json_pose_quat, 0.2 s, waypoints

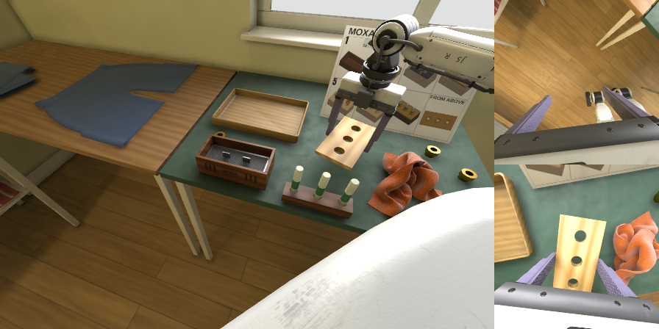R 396 -516 887, 0 0 -100, -93 -36 0, 100. L 399 300 1013, 0 0 -100, 0 -100 0, 128. Base. Head -30 48. Camera 138 -40 1289, 58 -34 -74, -50 -87 0
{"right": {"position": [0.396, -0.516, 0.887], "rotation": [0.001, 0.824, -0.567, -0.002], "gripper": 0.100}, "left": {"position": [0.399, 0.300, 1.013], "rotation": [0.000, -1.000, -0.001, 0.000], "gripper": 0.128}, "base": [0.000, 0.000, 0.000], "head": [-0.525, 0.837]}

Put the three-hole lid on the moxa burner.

{"right": {"position": [0.397, -0.512, 0.923], "rotation": [0.001, 0.819, -0.574, -0.002], "gripper": 0.090}}
